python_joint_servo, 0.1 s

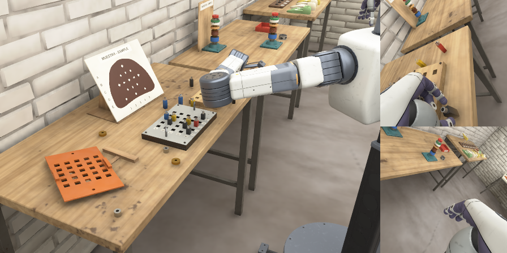R joints 118 74 -73 128 -94 113 -106, 398 -341 328, 0 0 -100, 88 -48 0, 96, tips 15 -12 123, 21 106 124, 4 106 125, -13 107 122, -28 104 102. L joints 62 68 -71 119 60 -56 31, 514 249 41, 0 0 -100, -91 41 0, 13, tips 15 -27 125, 15 -67 126, 6 -43 74, -10 -40 66, -21 -39 59. Torso joints 656. Base. Camera -732 1107 726, 77 -40 -49, -46 -89 0
right.servo_j([2.064, 1.300, -1.276, 2.239, -1.648, 1.978, -1.842])
right.gripper.move(0.096)
right.move_thumb(0.015, -0.012, 0.123)
right.move_index(0.021, 0.106, 0.124)
right.move_middle(0.004, 0.106, 0.125)
right.move_ring(-0.013, 0.107, 0.122)
right.move_little(-0.028, 0.104, 0.102)
left.servo_j([1.090, 1.193, -1.238, 2.076, 1.049, -0.975, 0.536])
left.gripper.move(0.013)
left.move_thumb(0.015, -0.027, 0.125)
left.move_index(0.015, -0.067, 0.126)
left.move_middle(0.006, -0.043, 0.074)
left.move_ring(-0.010, -0.040, 0.066)
left.move_little(-0.021, -0.039, 0.059)
torso.move(0.656)
base.move(0.000, 0.000, 0.000)

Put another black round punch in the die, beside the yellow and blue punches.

right.servo_j([2.064, 1.300, -1.276, 2.240, -1.647, 1.978, -1.841])
left.gripper.move(0.006)
left.move_thumb(0.015, -0.033, 0.125)
left.move_index(0.015, -0.062, 0.126)
left.move_ring(-0.010, -0.041, 0.067)
